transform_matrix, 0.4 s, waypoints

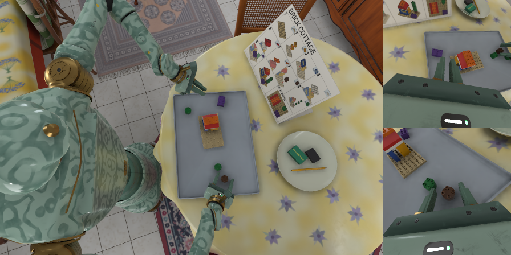R 538 -62 34, 40 69 -60, 87 -48 3, 54. L 462 300 158, 72 -26 -65, -33 -94 1, 12. Base. Camera 384 -83 1039, 2 25 -97, 100 -6 1
right matrix: 0.267 0.875 0.404 0.538 0.540 -0.483 0.689 -0.062 0.798 0.034 -0.602 0.034; gripper: 0.054
left matrix: 0.615 -0.330 0.716 0.462 -0.207 -0.944 -0.258 0.300 0.761 0.010 -0.649 0.158; gripper: 0.012
base: 0.000 0.000 0.000

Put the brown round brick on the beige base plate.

right matrix: 0.272 0.874 0.404 0.536 0.539 -0.486 0.689 -0.064 0.798 0.030 -0.603 0.028; gripper: 0.016
left matrix: 0.614 -0.331 0.717 0.462 -0.207 -0.944 -0.258 0.299 0.761 0.010 -0.648 0.157
